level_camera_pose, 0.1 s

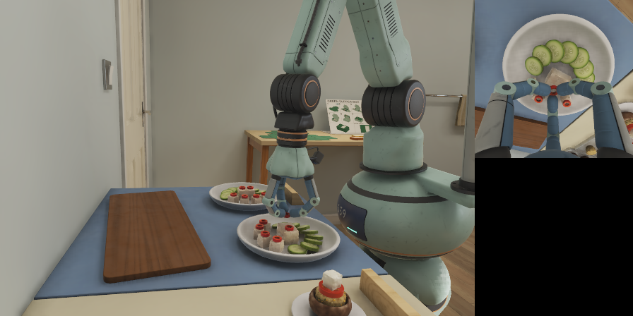R 110 251 646, -1 100 0, 17 0 -99, 12, tips 0 -14 131, 12 7 132, -13 5 132. Base. Camera 309, 1 20 98, 100 -3 0
R527563411499600500517500401012t500500500i500500500m500500500 B500500500

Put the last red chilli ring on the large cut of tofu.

R527563411500600500517500401000t500503498i498497498m503498498
